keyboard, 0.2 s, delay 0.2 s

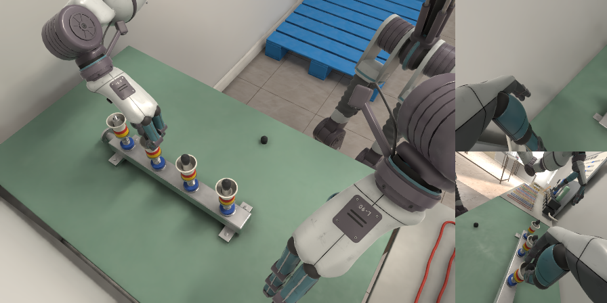R -192 605 452, -1 100 -1, 74 0 -67, 17, tips 21 39 154, 34 75 155, 9 77 155. L 111 472 133, 0 100 0, 77 0 64, 119, tips 21 13 152, 30 -130 154, 6 -130 154. Base. Camera 794, -1 83 55, 100 2 0

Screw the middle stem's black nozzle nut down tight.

R> x6 index 0 1 0 middle 0 -2 0
